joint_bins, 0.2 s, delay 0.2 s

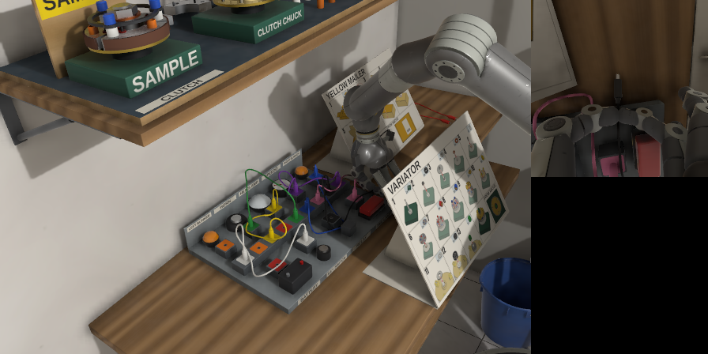R joints -18 47 -45 103 -128 -62 1, 549 -159 886, -14 -3 -99, -89 45 11, 0, tips 0 -12 158, 30 95 176, 0 6 160, -30 95 176. Torso joints 770. Base. Camera 293 1013 1739, 38 -74 -55, -91 -41 -8

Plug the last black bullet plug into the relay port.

128 128 128 128 128 128 128 23 128 118 130 128 138 122 128 141 132 128 141 119 128 128 128 128
